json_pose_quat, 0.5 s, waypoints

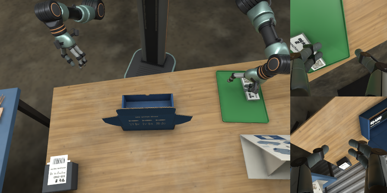R 567 -143 227, 30 29 -91, 5 94 32, 43, tips 0 -31 145, 12 30 146, -12 29 146. L 387 585 109, -12 -30 -95, -1 -95 30, 73, tips 0 46 145, 12 -45 147, -12 -44 147. Base. Camera 947 347 922, -40 -18 -90, -32 95 -5
{"right": {"position": [0.567, -0.143, 0.227], "rotation": [0.146, 0.049, 0.975, 0.159], "gripper": 0.043, "thumb": [0.000, -0.031, 0.145], "index": [0.012, 0.030, 0.146], "middle": [-0.012, 0.029, 0.146]}, "left": {"position": [0.387, 0.585, 0.109], "rotation": [0.152, 0.987, -0.012, -0.060], "gripper": 0.073, "thumb": [0.000, 0.046, 0.145], "index": [0.012, -0.045, 0.147], "middle": [-0.012, -0.044, 0.147]}, "base": [0.000, 0.000, 0.000]}

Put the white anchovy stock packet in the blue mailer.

{"right": {"rotation": [0.145, 0.050, 0.975, 0.158], "gripper": 0.044, "index": [0.012, 0.029, 0.146]}, "left": {"position": [0.335, 0.672, 0.096], "rotation": [0.018, 0.980, 0.178, -0.085], "thumb": [0.000, 0.045, 0.145]}}
